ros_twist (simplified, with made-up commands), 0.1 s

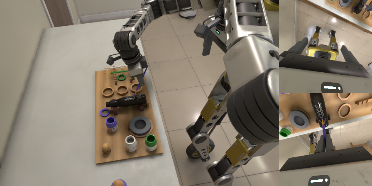R 382 -180 163, -23 3 -97, -16 -99 1, 7. L 214 28 371, 0 0 -100, 0 -100 0, 110. Base. Camera 535 413 763, -16 -66 -74, -96 29 -5

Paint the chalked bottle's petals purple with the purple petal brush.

right_twist: {linear: {x: 0.000, y: 0.000, z: 0.000}, angular: {x: 0.00, y: 0.00, z: 0.00}}
right_gripper: {position: 0.000}
left_twist: {linear: {x: 0.000, y: 0.000, z: 0.000}, angular: {x: 0.00, y: 0.00, z: 0.00}}
left_gripper: {position: 0.110}
cmd_vel: {linear: {x: 0.000, y: 0.000}, angular: {z: 0.00}}
